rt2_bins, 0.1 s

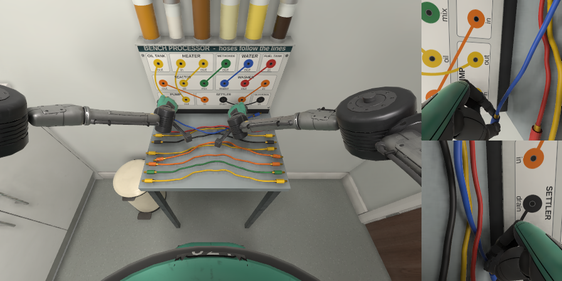R 637 -143 12, 39 -60 -70, 88 46 10, 0, tips 12 39 125, 16 54 126, 6 45 63, -10 42 57, -22 42 51. L 620 201 58, 36 61 -70, -90 42 -9, 2, tips 12 -35 124, 16 -60 125, 7 -45 63, -10 -43 56, -22 -42 51. Base. Head 0 50. Camera 103 0 578, 60 0 -80, 0 -100 0

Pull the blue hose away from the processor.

0 126 126 128 128 128 123 255 127 126 130 127 131 130 128 128 128 128 128 128 128 128 128 115 126 130 129 128 138 255 128 127 127 128 129 127 128 128 128 128 128 128 128 128 128 128 128 128 128 128
